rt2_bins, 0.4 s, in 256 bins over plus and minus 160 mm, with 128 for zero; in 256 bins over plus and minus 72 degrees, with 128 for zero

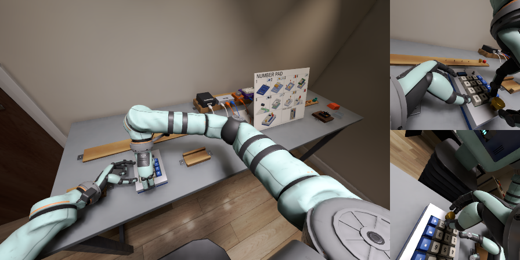R 396 -9 52, -1 0 -100, -97 26 1, 22, tips 13 22 104, 20 57 105, 5 57 105. L 457 47 35, -1 -87 -50, -100 1 0, 38, tips 16 -5 105, 16 -73 106, 6 -37 61. Base. Camera 175 -35 489, 62 -34 -71, -40 -91 8

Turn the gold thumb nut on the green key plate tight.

0 129 128 128 128 128 141 185 128 128 128 128 128 128 128 128 128 128 128 128 128 128 128 137 128 128 128 128 128 128 128 128 128 128 128 128
